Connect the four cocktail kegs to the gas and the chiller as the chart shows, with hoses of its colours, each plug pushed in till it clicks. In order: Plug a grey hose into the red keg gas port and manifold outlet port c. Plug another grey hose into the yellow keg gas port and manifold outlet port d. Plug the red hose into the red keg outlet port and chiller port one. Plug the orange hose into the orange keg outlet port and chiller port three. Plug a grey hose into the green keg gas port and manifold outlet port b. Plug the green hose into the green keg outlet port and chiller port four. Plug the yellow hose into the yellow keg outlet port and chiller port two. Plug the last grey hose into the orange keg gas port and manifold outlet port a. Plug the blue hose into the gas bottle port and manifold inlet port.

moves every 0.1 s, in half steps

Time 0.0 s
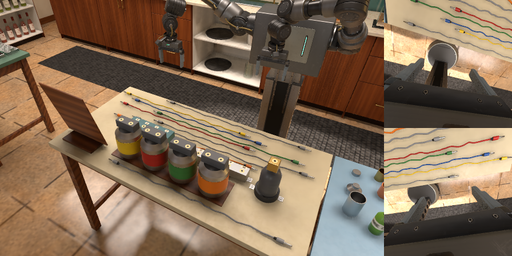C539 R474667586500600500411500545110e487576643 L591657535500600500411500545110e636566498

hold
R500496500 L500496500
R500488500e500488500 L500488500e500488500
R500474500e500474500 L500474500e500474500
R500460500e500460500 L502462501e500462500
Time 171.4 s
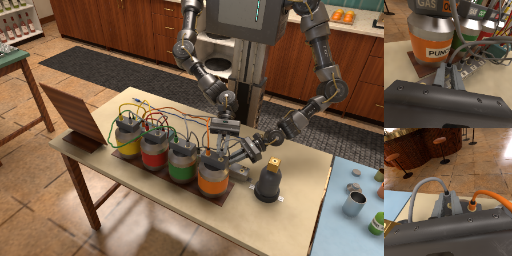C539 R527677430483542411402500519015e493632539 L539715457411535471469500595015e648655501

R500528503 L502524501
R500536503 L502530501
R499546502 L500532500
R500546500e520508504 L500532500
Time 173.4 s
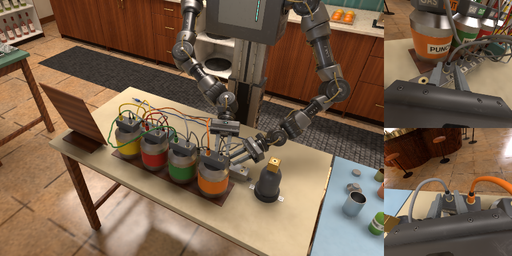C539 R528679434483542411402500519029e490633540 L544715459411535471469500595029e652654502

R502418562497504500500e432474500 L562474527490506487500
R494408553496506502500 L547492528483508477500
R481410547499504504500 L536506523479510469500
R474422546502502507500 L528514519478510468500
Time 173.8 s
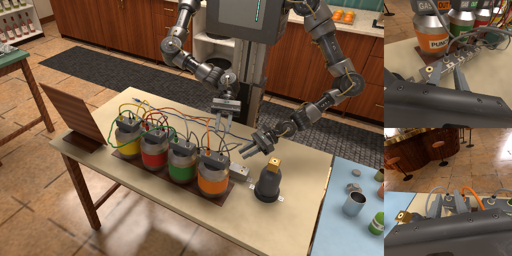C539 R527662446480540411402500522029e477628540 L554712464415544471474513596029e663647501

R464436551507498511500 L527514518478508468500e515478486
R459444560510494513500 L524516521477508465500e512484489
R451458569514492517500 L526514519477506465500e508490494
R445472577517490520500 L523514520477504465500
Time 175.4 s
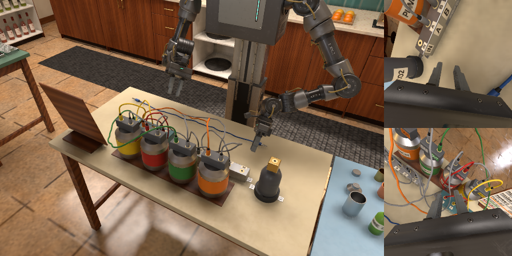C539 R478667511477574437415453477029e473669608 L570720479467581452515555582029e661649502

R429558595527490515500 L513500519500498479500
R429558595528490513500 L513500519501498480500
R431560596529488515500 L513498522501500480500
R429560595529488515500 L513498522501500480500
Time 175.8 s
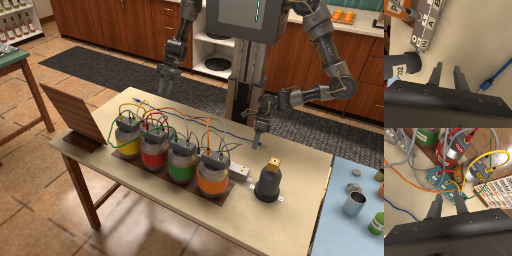C539 R465677530474582449422451462029e479671624 L572720483479585452522552582029e658651502

R431560596531488513500 L512498523504500480500
R431560596531490513500 L512498523507502480500
R432560597532490512500 L515496526508502481500
R431560599532490512529 L516496524508502481529
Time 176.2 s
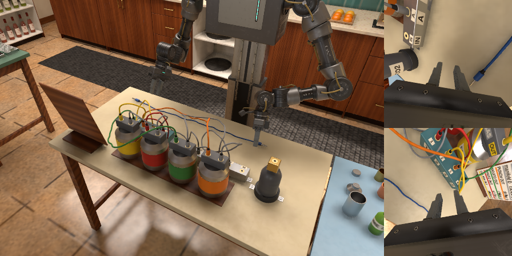C539 R452689548470588464429454446029e482671636 L575719487490589455529546584029e657656509

R434558599533488510500 L515496526510502482500
R434560599535488509500 L515496526513504482500
R434558599537488506500e497490537 L515496529517504480500
R434558601539488504500e490488536 L515496529518506479500
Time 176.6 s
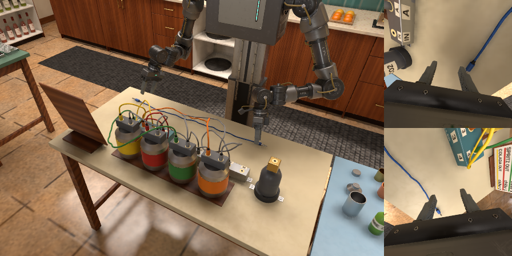C539 R439700567468593482437465431058e486670643 L578719492500593463536534587058e655664524

R438556600540486505500 L515496529520506480500
R442554595540486503500 L515496529521508481500e464530567
R443552594540486500500 L515498531526510482500e459528570
R449550590539488497500 L517500533527510484500e458524559
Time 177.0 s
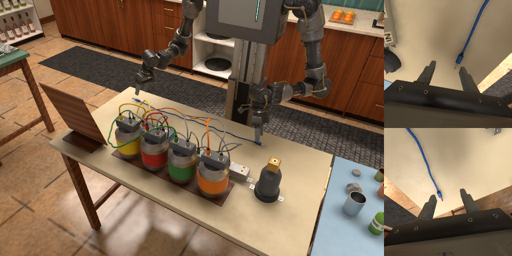C539 R427710585467594503445484418058e483668648 L581718498511597477545516588058e648670538

R454550582534488497500 L515506529525510487500e465516544
R464548564524492497500 L512514523519508490500e475510532
R480542538513496498500 L507522514512504495500e487504518
R494530516506498500500 L505524507e495502506
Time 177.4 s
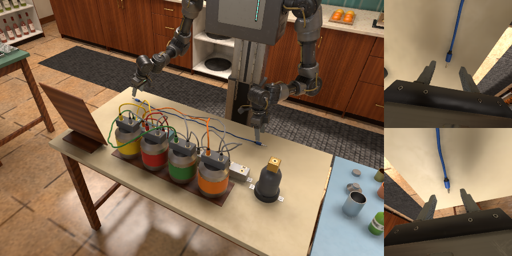C539 R420720599469593518450500414058e483667649 L583720503516598491550500587058e642673546

R500514503 L503516500
R501506498
hold
hold
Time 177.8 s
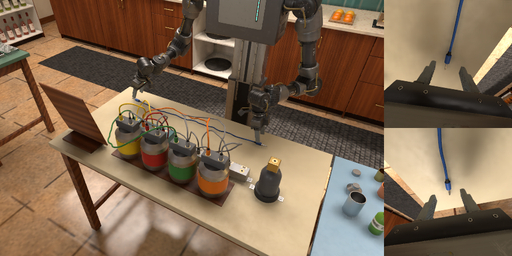C539 R420722599468593518450500413058e483668649 L583722503516598491550500587058e642673546

L498500499
R500504497503502503467 L498506499498500496467
R498516496507506511500 L497518500493500489500
R497528497510508516500 L494530500490500484500
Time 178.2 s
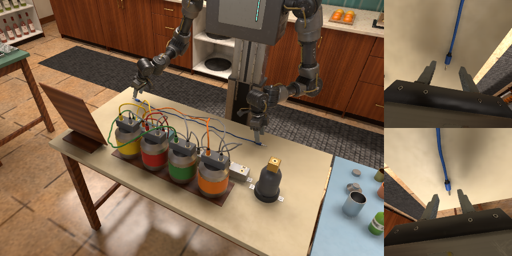C539 R420723598466592521449501414038e479666650 L583724503519597489550500587049e642672543

R496538499510508516500 L494536500490498484500
R496538499510506513500 L497536500492498485500
R497534500508506512500 L500532500493498486500
R499522502 L500524500
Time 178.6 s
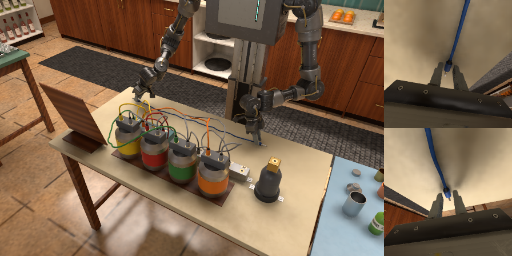C539 R419730598458586529444501417025e469662650 L582731503530594483549500587025e640672534

R502516501502502504500 L500516500
R503508500 L502508501500500500500
R502504501 L502504501
R500502500
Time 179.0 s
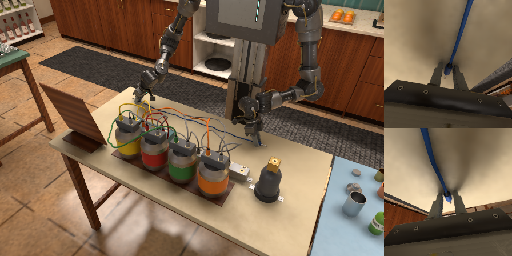C539 R419732599457585530444500417025e468662649 L582733503531593482549500587025e640671533

hold
hold
R501502498500500500476 L502504501500500500475
hold
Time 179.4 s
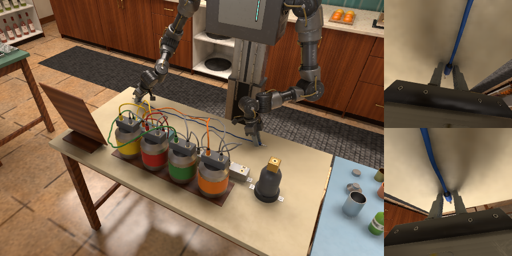C539 R419732599457585530444500417024e468662649 L582733503531593482549500587020e640671533

hold
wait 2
R500502500
hold
hold
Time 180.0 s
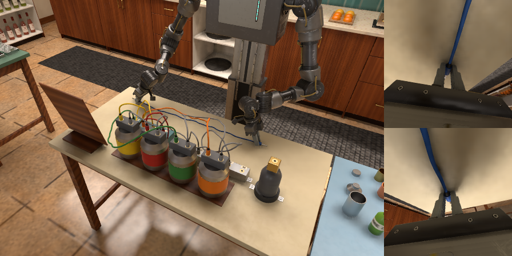C539 R419732598457585530444500417014e468662649 L582733504531593482549500587014e640671533

R501490498 L501494496500500503500
R504480495498498499500 L502484494498500506500
R510472488494498498500 L503474490493498515500
R520470480490496499500 L503472487488498524500
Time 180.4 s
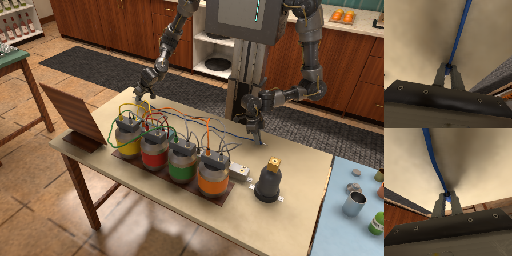C539 R420729597457586527444499417014e467661650 L583729502525595480548506588014e643671533

R528470474487496500500 L503474484484496531500
R532472469486496498500 L504476480483496535500
R534476466483496496500 L504478480483496538500
R538476464481496497500 L504478477485496539500
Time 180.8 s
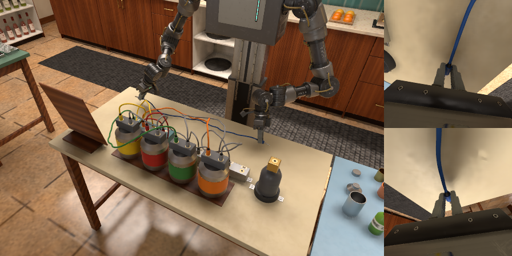C539 R427723591458589517447491416014e468661653 L583725498503595469541526587014e655666532

R545474462480496496500 L505476478485496539500
R551472459478496495500 L508474475485496539500
R560470454477496490500 L509468471486496541500
R570466446477496490500 L510466469489494541500
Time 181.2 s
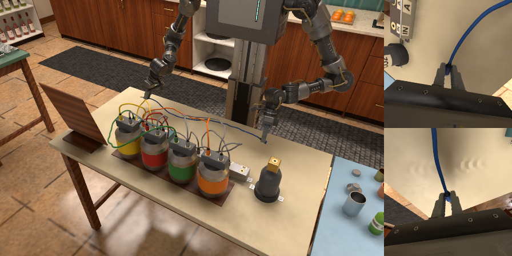C539 R437718582461592502448480417014e472662655 L585719493480590461529544585014e669659532

R582460441474496491500e503502497 L512462465490492539500
R587458438472496489500e490498494 L513458461490494536500
R594456430472498487500e490502487 L514456459493494536500
R597456430473498485500e489504480 L515456461495494533500
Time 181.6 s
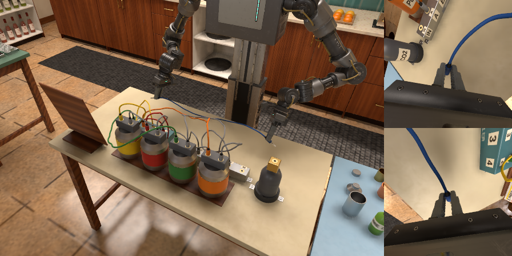C539 R454709570468594485448469420014e470661653 L587711486461580454513554583014e681651533

R598456432475498486500e487504475 L514456462498494530500
R600456430473498485500e489508470 L513456464501494527500
R598458432475500483500e491510461 L513456464500494524500
R600460430476500482500e498514453 L511456462502494523500
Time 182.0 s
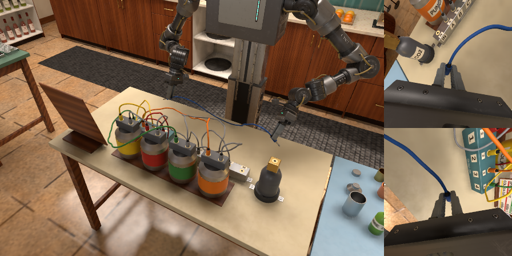C539 R473701557477592469445461426014e466662648 L590702479449572452500555583014e688641528

R601460428477500483500e502518446 L510454461502494523500
R599460427477500483500 L510456461503492521500
R601460426477500483500 L508454460504492520500
R601460426477502483500 L507452461504492517500
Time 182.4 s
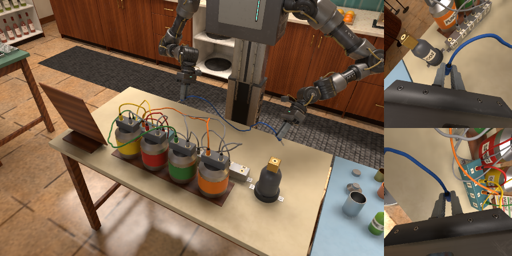C539 R492693543486588455440457433014e466665636 L592693471442565451488552584014e693633523

R599462424479502482500 L505452460504494517500
R595464423480502480500 L504454461506494518500
R596466422480502480500 L503452460506492518500
R593466419479504482500 L503452460507492516500
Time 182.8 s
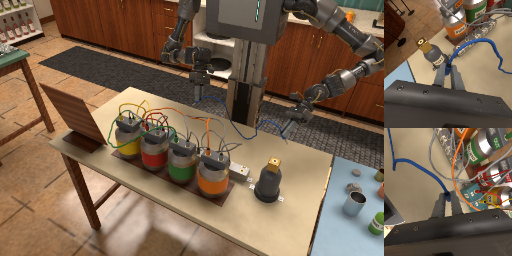C539 R511686528496582444434455440014e471669620 L593684464437560451478547585014e695625517

R592468418479504479500 L498450459508492515500
R587472417481504479500 L497452458508492515500
R587474414481506479500 L494450458508492515500
R585474410481508479500 L494448458508492515500
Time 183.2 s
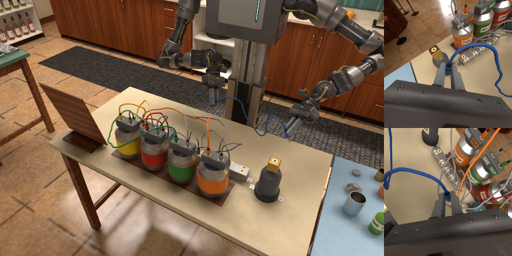C539 R528680511503574433425457449014e469666597 L592674455434556450469539586014e696619512

R581478406483508477500 L491448455508492515500
R579482405482508474500 L489448454510492516500
R572484401482510474500 L485446456511492518500
R564488397484512473500 L482448456511492518500
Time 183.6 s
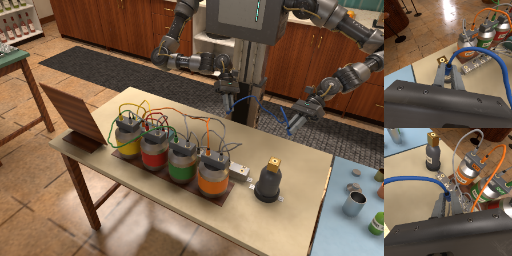C539 R543677492510564424416465459014e466650567 L590664446431552450460529587014e695614507

R561494395486516470500 L477446454511492518500
R553496390486520470500 L474446454511492520500
R540504392488522471500 L471450454511492520500
R529510393491526471500 L470456456512494523500
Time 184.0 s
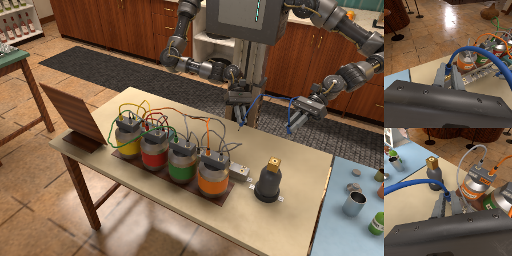C539 R553677471511556418406480473014e477646555 L584654437427547451452516586014e691616502

R518518399494528471500 L469462460512496523500
R507526406496530470500 L467468464510496525500
R498532419498526477500 L469478471509498521500
R492538433500522482500 L473488477506498518500
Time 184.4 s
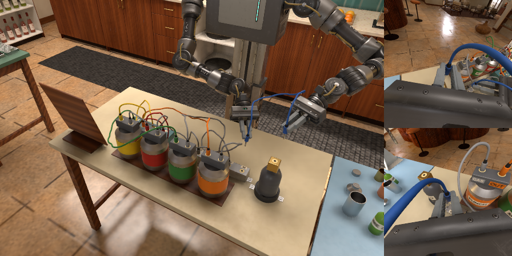C539 R555682453506553415400496491014e492647551 L578649430421538452449503586014e686621499

R491534455502514489500 L480502486504500511500
R491528479 L491512495
R495516496 L497510500
R496506502500502500500e500496497
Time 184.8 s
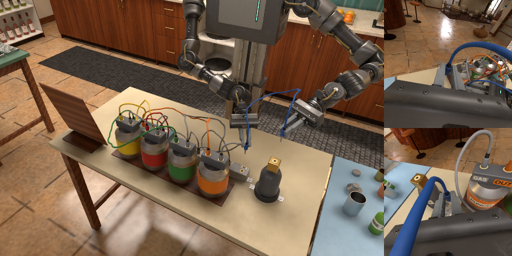C539 R554687449504553415400500496014e498648551 L576650429420536453449500586014e683625499

R499500502
L500500500
R498502499
L500502500
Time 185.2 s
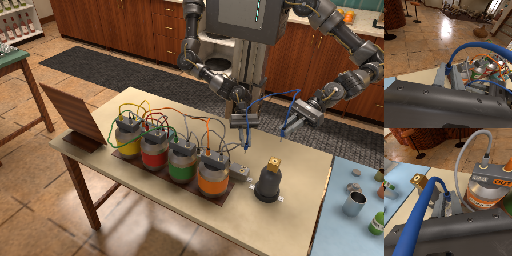C539 R554687449503553415400500496014e498647550 L576650429420536452449500586014e683625499

R499508502e498508499 L500508500e501506498
R499522502e498524499 L499522502e501520498
R499540502e500540500 L500538500e501538498
R498552499e502548501 L500552500e499550502
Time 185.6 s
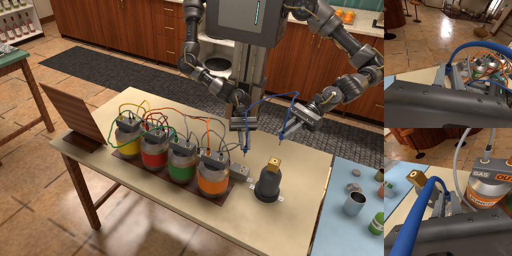C539 R554692449503553415400500496014e498651550 L576656429420536452449500586014e683629499

R500558500e504550501 L500558500e497554503
R500554500e504548501 L500554500e499550502
R502546501e502544501 L500546500e500544500
R499542502e500544500 L499542502e500542500
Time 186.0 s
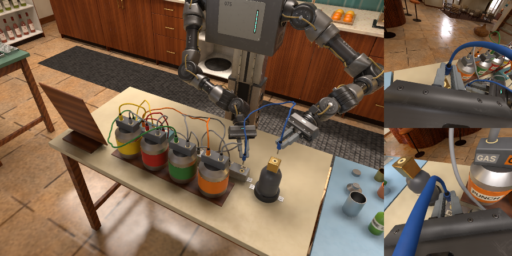C539 R554703449503553415400500496014e499661551 L577666429420536452449500586014e683639499

R499540502e498544499 L499540502e500544500
R500532500e494542498 L499532502e503538497
R500516500e495528496 L500518500e503524497
hold
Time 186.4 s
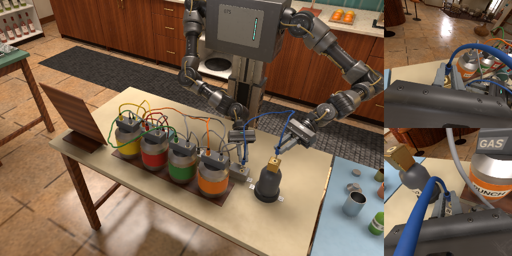C539 R554708449503553415400500496014e498668550 L576672429420536452449500586014e683646499

hold
hold
hold
hold
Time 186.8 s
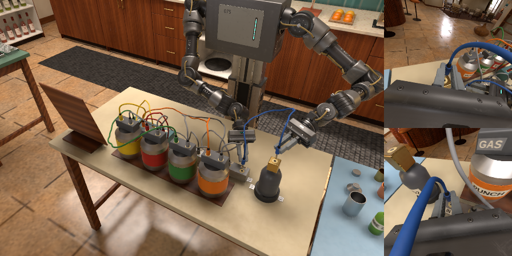C539 R554708449503553415400500496014e498668550 L576672429420536452449500586014e683646499

hold
hold
hold
hold
hold
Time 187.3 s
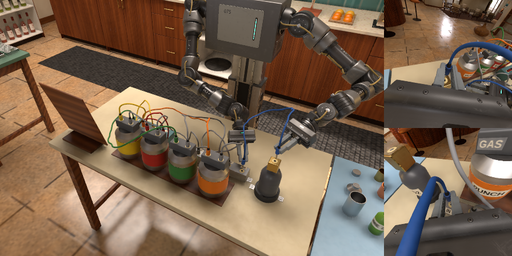C539 R554708449503553415400500496014e498668550 L576672429420536452449500586014e683646499

hold
hold
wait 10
R498508499 L497506500
R498516496 L497512500
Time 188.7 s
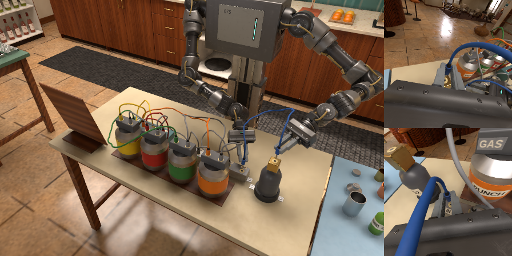C539 R554708449503553415400500496014e498668550 L576672429420536452449500586014e683646499

R500518497 L497516500
R500514500 L498516499
R499512502 L499512502
R500508500 L499508502
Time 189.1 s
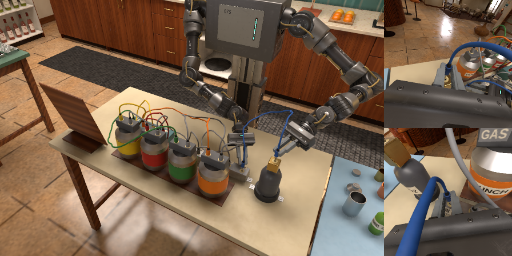C539 R554712449503553415400500496014e500669551 L576675428420536452449500586014e682648499

hold
hold
hold
hold
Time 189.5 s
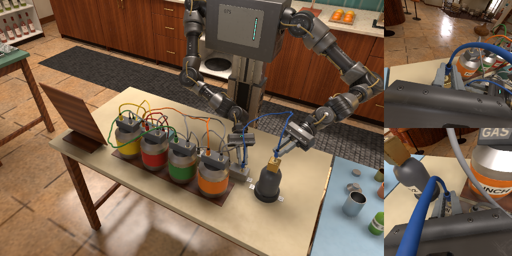C539 R554712449504553415400500496014e500669551 L576676429420536453449500586014e682648499

hold
hold
hold
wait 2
R496508499 L498508499
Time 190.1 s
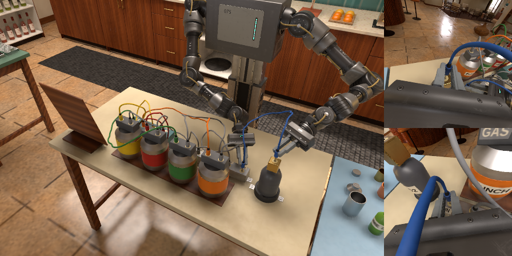C539 R554712449504553415400501496014e500669551 L576676429420537453449500586014e682648499

R496518499 L498518499
R497530497 L498532499
R497538497 L498538499
R497544500 L498544499
